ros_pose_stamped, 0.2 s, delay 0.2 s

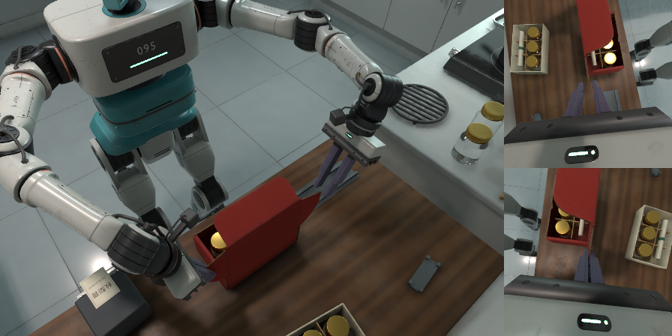R 617 -152 156, 0 41 -91, 100 -1 0, 2. L 618 174 200, -1 -41 -91, -100 1 0, 22. Base. Camera 942 -273 928, -50 37 -78, 60 80 0
right_pose: {position: {x: 0.6170, y: -0.1518, z: 0.1562}, orientation: {x: -0.694, y: -0.689, z: -0.147, w: 0.146}}
right_gripper: {position: 0.0020}
left_pose: {position: {x: 0.6185, y: 0.1738, z: 0.1999}, orientation: {x: 0.690, y: -0.693, z: 0.146, w: 0.150}}
left_gripper: {position: 0.0220}
base: {forward: 0.0000, left: 0.0000, turn_left: 0.000}

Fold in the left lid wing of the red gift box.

right_pose: {position: {x: 0.6167, y: -0.1517, z: 0.1562}, orientation: {x: -0.694, y: -0.689, z: -0.147, w: 0.146}}
right_gripper: {position: 0.0002}
left_pose: {position: {x: 0.6167, y: 0.1557, z: 0.1592}, orientation: {x: 0.692, y: -0.691, z: 0.148, w: 0.149}}
base: {forward: 0.0002, left: -0.0001, turn_left: 0.000}
